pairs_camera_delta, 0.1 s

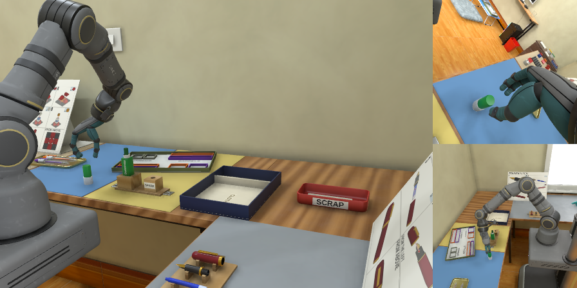R -370 29 1101, 3 97 25, -99 1 11, 35, tips 13 16 105, 18 64 105, 4 63 106. Base. Camera 1117, -4 -97 -25

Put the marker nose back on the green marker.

position x=-2 y=+12 z=+2 rotation rx=+0.0 ry=+0.1 rz=+0.0 thumb thumb_x=+0 thumb_y=+0 thumb_z=+0 index index_x=+0 index_y=-1 index_z=+0 middle middle_x=+0 middle_y=+0 middle_z=+0 | base forward=+0 left=+0 turn_left=+0.0
